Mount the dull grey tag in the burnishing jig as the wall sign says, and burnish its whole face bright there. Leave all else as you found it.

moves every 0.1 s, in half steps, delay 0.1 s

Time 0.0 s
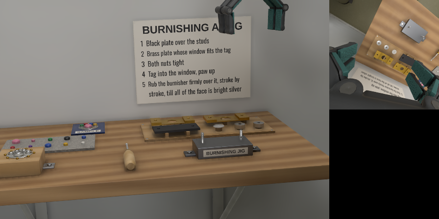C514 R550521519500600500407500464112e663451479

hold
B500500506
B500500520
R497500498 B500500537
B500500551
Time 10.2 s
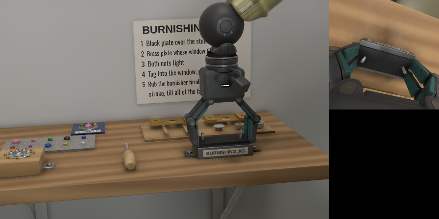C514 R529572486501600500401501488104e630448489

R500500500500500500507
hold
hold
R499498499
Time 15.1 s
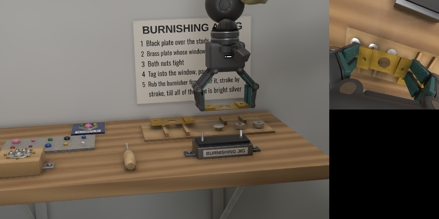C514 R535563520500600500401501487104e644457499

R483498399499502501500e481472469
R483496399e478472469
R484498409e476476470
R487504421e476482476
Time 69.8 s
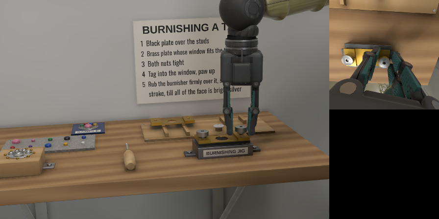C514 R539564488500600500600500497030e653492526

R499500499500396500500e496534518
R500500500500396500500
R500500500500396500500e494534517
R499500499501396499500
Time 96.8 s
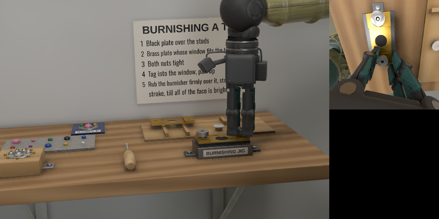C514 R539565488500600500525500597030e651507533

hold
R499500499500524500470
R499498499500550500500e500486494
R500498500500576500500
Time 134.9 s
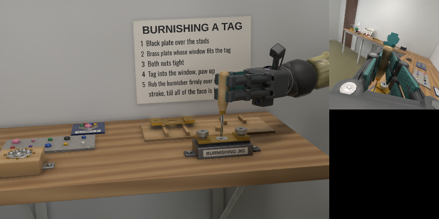C514 R532545487423494436436499577019e694523522

R507504490
R521504476
R519504482
R494504508
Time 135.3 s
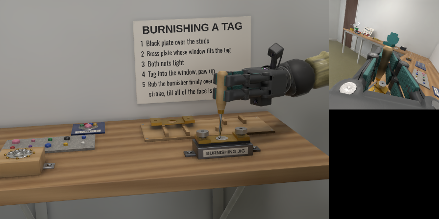C514 R532545487423494436436499577019e694523522

R474504531
R484504518
R509504492
R523504475
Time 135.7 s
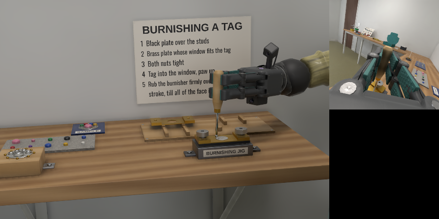C514 R530545490424493436436500577019e692522523

R520504478
R493504507
R473504535
R483504522
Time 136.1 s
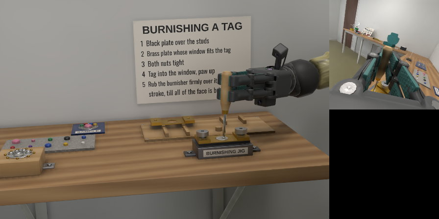C514 R533545487423493436436499577019e695523522

R510504490e514510494
R526504472
R521504476
R493504507
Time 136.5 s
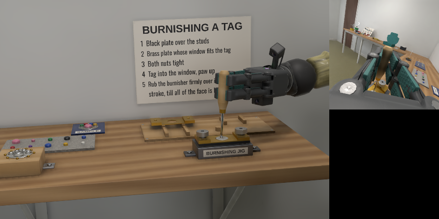C514 R533545488423494436436499577019e696523522

R473504535
R483504522
R510504490
R526504472
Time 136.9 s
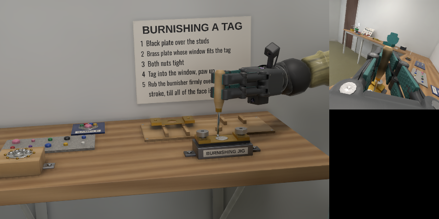C514 R531545491424493436436500576019e693522523

R521504476
R494504508
R473504535
R481504521
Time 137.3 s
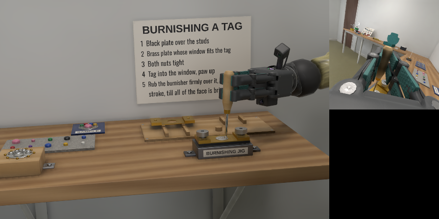C514 R534545488423493436436499577019e696524521

R507504490
R524504473
R521504476
R496504507
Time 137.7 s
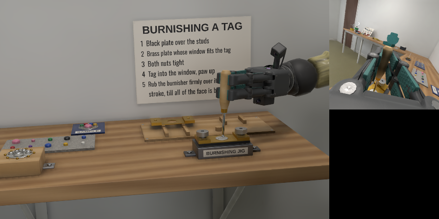C514 R534545488423494436436499577019e696523521

R474504534
R483504520
R506504492
R521504476
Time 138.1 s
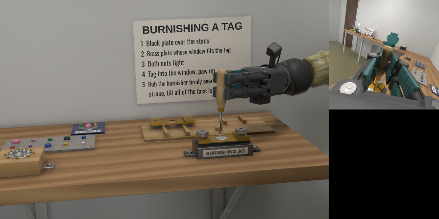C514 R532545491424493436436500576019e694522522

R519504479
R499504504
R479504527e476492513
R484504518e486496508
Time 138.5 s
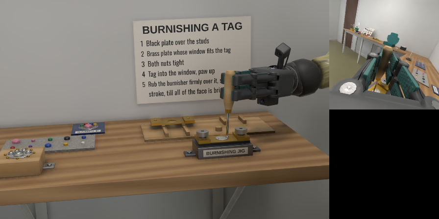C514 R535545489423494436436499577019e697523521

R504504496e506506497
R517504480
R516504482
R497504503
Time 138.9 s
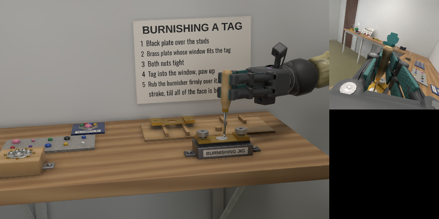C514 R535545490423494436436499577019e697524521

R483504522
R493504510
R511504486
R513504487
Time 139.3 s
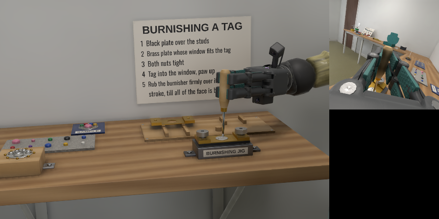C514 R534545491424493436436500577019e696523521

R499504504
hold
hold
hold
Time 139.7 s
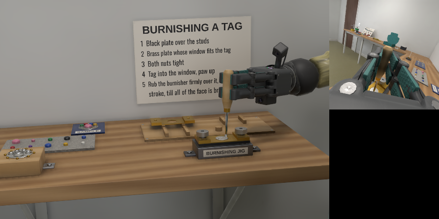C514 R535545490424494436436500577019e697524521

R493504507
R490504510
R500504497
R511504486
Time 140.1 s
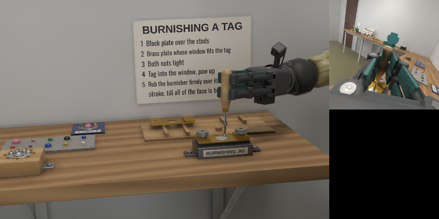C514 R534545491424494436436500577019e696523521

R504504496
R489504511
R494504503
R507504487
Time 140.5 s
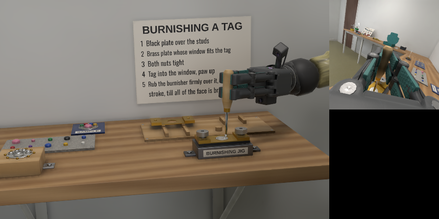C514 R534545491423494436436500577019e696523521

R501504496
R487504513
R494504503
R510504487
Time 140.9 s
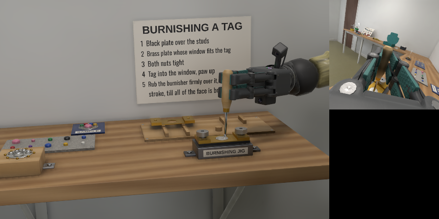C514 R534545491424493436436500577019e696523521

R504504496
R487504513
R494504503
R510504485
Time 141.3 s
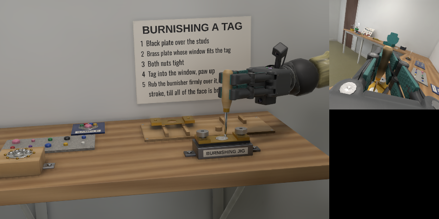C514 R534545491423493436436500577019e696523521

R504504496
R487504515
R493504501
R510504482
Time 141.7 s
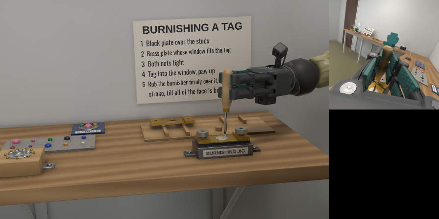C514 R534545491424493436436500577019e696523521

R503504494
R483504517
R486504511
R503504492
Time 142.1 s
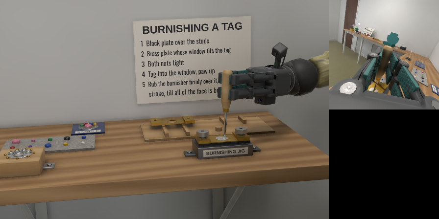C514 R534545491424493436436500577019e695522522

R516504479
R513504482
R493504504e493500504
R474504525e470494515
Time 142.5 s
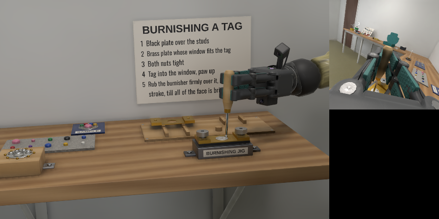C514 R535545488423494436436499577019e698523520

R483504514
R506504489
R520504475
R516504479
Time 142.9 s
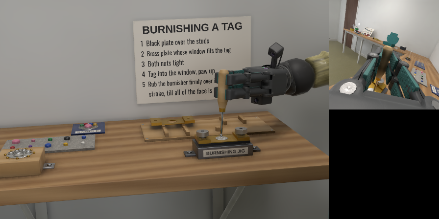C514 R533545490423494436436499577019e695523522

R491504506
R470504529
R480504517
R506506489
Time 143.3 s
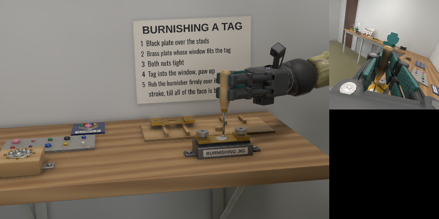C514 R532545491424493436436500577019e694523522

R521506471
R519506473
R491504503
R469504531
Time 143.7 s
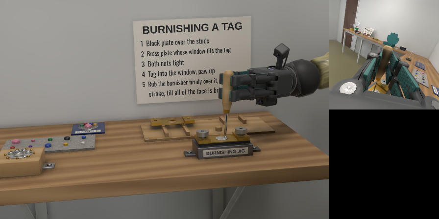C514 R535545487423493437436499577019e697524521

R477506520
R506506489
R523506469
R519506473
